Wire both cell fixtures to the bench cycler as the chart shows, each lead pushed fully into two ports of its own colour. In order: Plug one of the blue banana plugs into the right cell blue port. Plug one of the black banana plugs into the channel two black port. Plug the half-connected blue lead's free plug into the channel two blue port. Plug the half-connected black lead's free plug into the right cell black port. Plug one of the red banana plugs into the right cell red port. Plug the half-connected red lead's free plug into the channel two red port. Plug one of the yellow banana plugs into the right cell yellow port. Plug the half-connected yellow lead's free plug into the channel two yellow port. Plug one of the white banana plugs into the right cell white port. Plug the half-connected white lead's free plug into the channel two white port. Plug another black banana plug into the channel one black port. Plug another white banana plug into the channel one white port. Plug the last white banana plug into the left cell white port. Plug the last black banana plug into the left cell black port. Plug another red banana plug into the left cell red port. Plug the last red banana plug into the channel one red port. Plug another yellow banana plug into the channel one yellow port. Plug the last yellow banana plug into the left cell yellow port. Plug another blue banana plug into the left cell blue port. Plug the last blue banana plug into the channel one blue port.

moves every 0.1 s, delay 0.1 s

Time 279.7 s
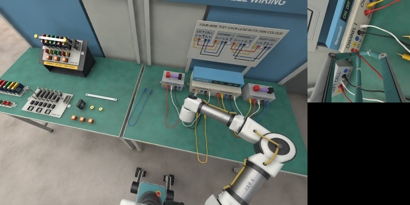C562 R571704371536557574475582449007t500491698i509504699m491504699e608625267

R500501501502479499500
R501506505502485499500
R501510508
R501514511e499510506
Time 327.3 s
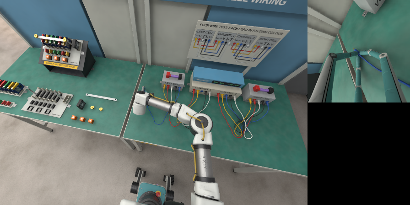C562 R478719393502559581499581441008t500490699i510504699m491503700e553649297

Ri497502501
hold
Ri497502500m501503500
hold
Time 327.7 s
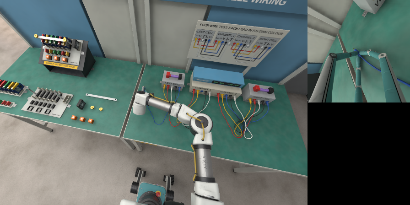C562 R478719393502559581499581441008t500490700i510504700m491504700e553649297

Rm502503500
Ri497503500
R499499499
R499498499m502503500
R499496499i497503499
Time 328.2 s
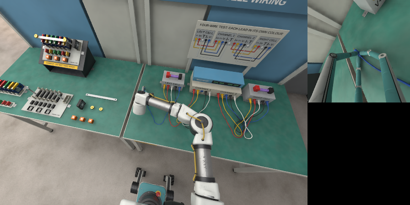C562 R478719393502559581499581441007t500490700i509505700m491505700e553649297

R499493499
R499489499m502502499
R499483499
R499480499i497499499
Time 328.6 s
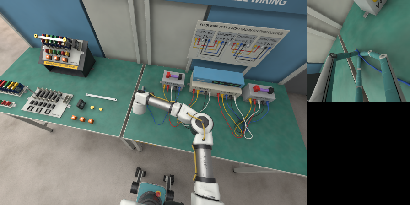C562 R478717393502559581499581441009t500490700i509508700m491508700e553648297

R499484499m503499499
Ri497498499m503498499
hold
Ri497498499m503498499
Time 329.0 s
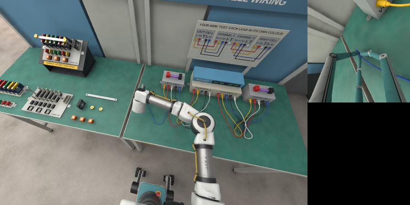C562 R478712393502559581499581441009t500490700i509507700m491507699e554646297

Ri497498499
R499497498t500501500i498498499m502498500
R500488493t500503499i496497498m503497499
R503478487
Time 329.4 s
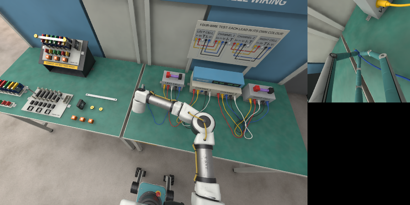C562 R478712393502559581499581441007t500491700i509505700m491505700e554645297

R515476483e520482495
R530480483501501500500
R546489485501502500500
R555494486501503500500
